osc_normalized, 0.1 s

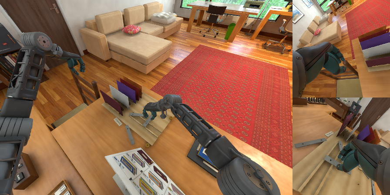R 589 146 54, -11 3 -99, 21 98 1, 21, tips 15 29 124, 24 65 126, 6 65 125, -10 41 66. L 602 598 280, -6 -1 -100, -100 -2 6, 20, tips 15 -29 124, 24 -64 125, 6 -65 125, -10 -40 66. Base. Camera 233 28 667, 62 24 -75, 36 -93 0

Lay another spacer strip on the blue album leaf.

[0.000, 0.006, -0.012, 0.000, 0.000, 0.000, 0.55, 0.000, 0.000, 0.000, 0.000, 0.000, 0.000, 0.000, 0.000, 0.000, 0.000, 0.000, 0.000, 0.000, 0.000, 0.000, 0.000, 0.000, 0.000, 0.59, 0.000, 0.000, 0.000, 0.000, 0.000, 0.000, 0.000, 0.000, 0.000, 0.000, 0.000, 0.000, 0.000, 0.000, 0.000]
